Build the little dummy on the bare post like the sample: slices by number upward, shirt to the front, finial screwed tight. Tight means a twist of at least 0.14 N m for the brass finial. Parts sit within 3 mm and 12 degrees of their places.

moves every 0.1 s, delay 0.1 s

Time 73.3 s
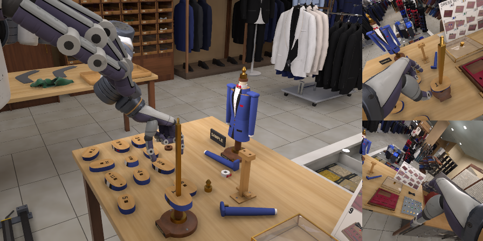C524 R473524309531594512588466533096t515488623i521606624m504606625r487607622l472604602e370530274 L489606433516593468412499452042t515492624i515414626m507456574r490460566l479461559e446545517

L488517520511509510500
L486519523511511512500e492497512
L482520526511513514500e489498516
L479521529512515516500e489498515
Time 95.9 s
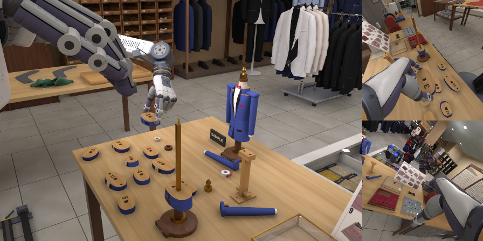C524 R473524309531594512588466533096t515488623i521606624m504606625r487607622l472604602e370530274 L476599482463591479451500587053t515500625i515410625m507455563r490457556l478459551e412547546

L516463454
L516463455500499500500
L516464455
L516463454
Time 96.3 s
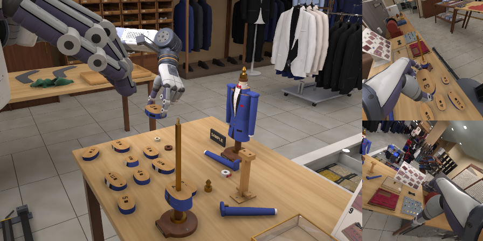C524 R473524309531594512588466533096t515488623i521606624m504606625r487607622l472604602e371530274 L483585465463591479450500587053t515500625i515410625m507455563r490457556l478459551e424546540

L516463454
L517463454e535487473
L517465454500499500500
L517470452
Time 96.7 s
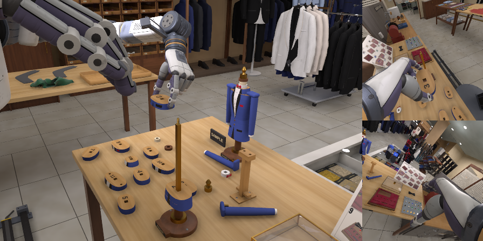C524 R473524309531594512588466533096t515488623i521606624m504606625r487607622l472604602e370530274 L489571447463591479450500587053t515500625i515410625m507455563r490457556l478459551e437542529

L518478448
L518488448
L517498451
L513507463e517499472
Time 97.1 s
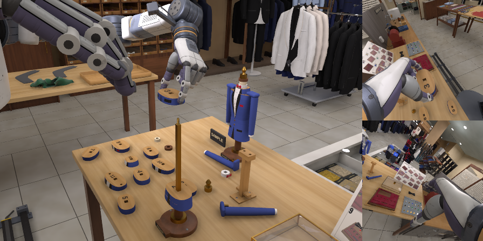C524 R473524309531594512588466533096t515488623i521606624m504606625r487607622l472604602e370530274 L496564428463590479450500586053t515500625i515410625m507455563r490457556l478459551e449540515

L508516477
L504517491
L501511498
hold
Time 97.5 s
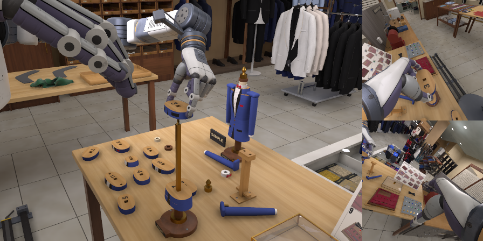C524 R473524308531594512588466533096t515488623i521606624m504606625r487607622l472604602e370530274 L499569419463591479450500586053t515500625i515410625m507455563r490457556l478459551e451541510

hold
L499500500500499500500
hold
L500500500
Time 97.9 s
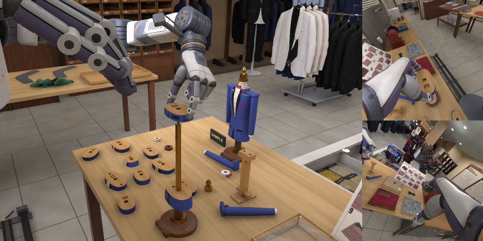C524 R473524308531594512588466533096t515488623i521606624m504606625r487607622l472604602e370530274 L499569419463591478449500586053t515500625i515410625m507455563r490457556l478459551e451542510

hold
L500501500500501500500
L499502500
L499507499
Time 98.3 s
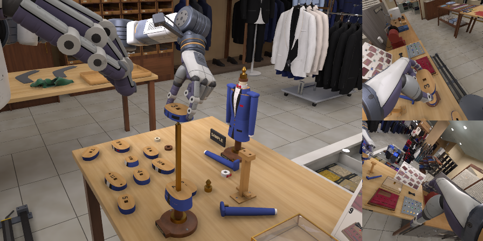C524 R473524309531594512588466533096t515488623i521606624m504606625r487607622l472604602e370530274 L499569419463591479449500586053t515500625i515410625m507455563r490457556l478459551e451542510

L500512499
L500516500
L500518501
L500526501
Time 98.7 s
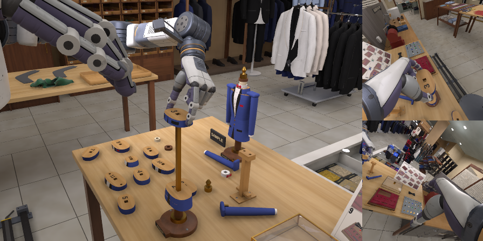C524 R473524308531594512588466533096t515488623i521606624m504606625r487607622l472604602e370530274 L498574419463591479450500586053t515500625i515410625m507455563r490457556l478459551e450545510

L500536500
L500547500e495520498
L500554500e494522497
L500558500e494525495
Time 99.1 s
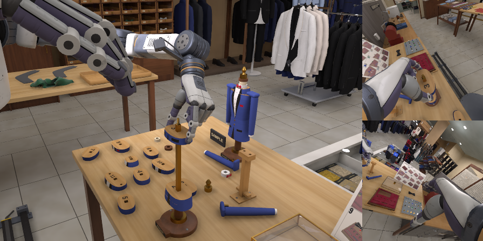C524 R473524309532594512588466533096t515488623i521606624m504606625r487607622l472604602e370530274 L498585419463590479450500586053t515500625i515410625m507455563r490457556l478459551e449550510

L500559499t502478500e493527493
L500557499e493526491
L500553500e494524490
L500543500e494519492
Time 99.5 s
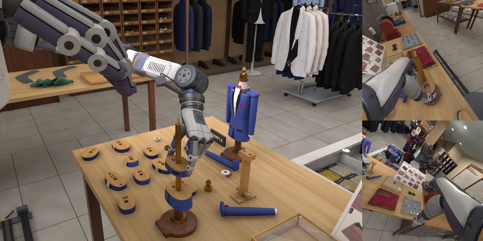C524 R473524309532594512588466533096t515488623i521606624m504606625r487607622l472604602e370530274 L498610419463590479450500586053t515500625i515410625m507455563r490457556l478459551e446562506

L500530500
L500516500
L500508500t501483500i501516500
L500502500t500494501i500505501
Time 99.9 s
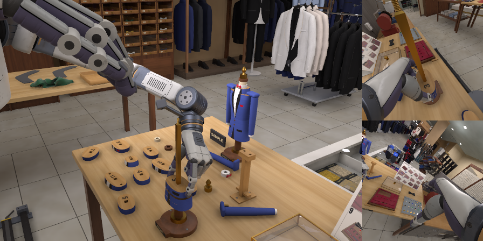C524 R473524309531594512588466533096t515488623i521606624m504606625r487607622l472604602e370530274 L498621419463590479450500586053t515500625i515410625m507455563r490457556l478459551e445566504

L500502500t500501500i500499500
Lt500503500i500497500
Lt500505500i500496500
Lt500506500i500492500m500501505r500502504l500500503
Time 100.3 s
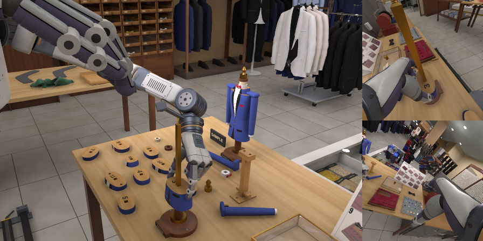C524 R473524309531594512588466533096t515488623i521606624m504606625r487607622l472604602e370530274 L499622419463591479450500586057t515503624i515407625m507455563r490457556l478459551e445566504

Lt500503500i500494500m500501506l500501503
Lt500499500m500500506r500502507l501502506
L504494503t500498500m500500506r500500504
L512485507i500501500m500500505r500500504l500500503
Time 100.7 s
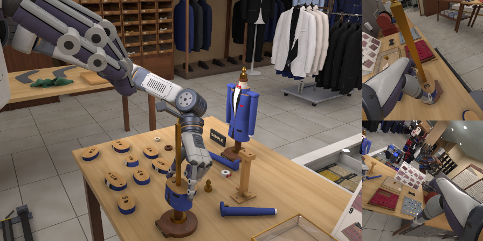C524 R473524309531594512588466533096t515488623i521606624m504606625r487607622l472604602e370530274 L499622419463591479450500586063t515506625i515400625m507456569r490459562l479460556e445566504

L517480517500496500500t500490500i500510500m499501504r500501504l500500503
L515483529500489500500t500488500i500511500r500501503
L502492540500481500500t500489500i500510500m500500501
L484503543500474500500t499500500i501500500e466493557
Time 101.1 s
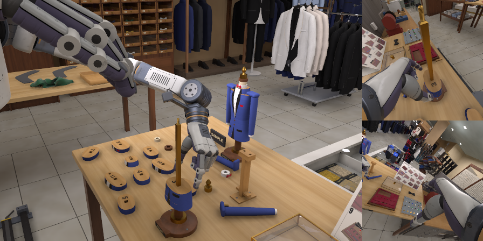C524 R474524308531594512588466533096t515488623i521606624m504606625r487607622l472604602e370530274 L504615427465591476442500582047t515496625i515410626m506457574r490460566l479461560e443562511

L469510542500469500500t500493500i501508500m500500499r500500499l500500499
L462513541500467500500t500497500i500503500m500500501r499500500l501500500
L460512539499468500500t500498500i499503500m500500501r499500500
L460513538499468501500t500499500i500503500m500500501r500500501
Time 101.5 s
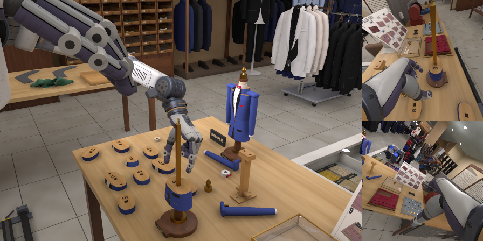C524 R473524309532594512588466533096t515488623i521606624m504606625r487607622l472604602e370530274 L495618441476591466418500557040t515491625i516416626m506457574r490460566l479461559e430560529

L461513538499467501500t501491499i501511499m500500497r501500498l500500498
L462513539500467501500t500498500i500502500m500500499r501500500l500501500
L463513539500467500500t500501500i500496500
L464514538500467500500i499494500l500500501
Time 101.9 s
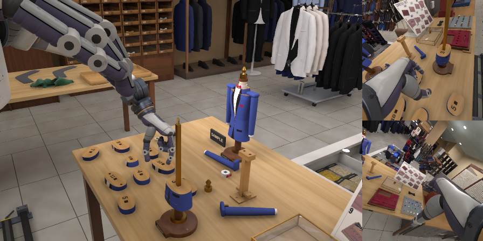C524 R473524309532594512588466533096t515488623i521606624m504606625r487607622l472604602e370530274 L479624457494591458401499513033t515487625i515421626m506457573r490460565l479461559e404560544

L466519536500467500500m500500501
L469525534500468500500t500501500
L478530528500474500500
L490531519500484500500
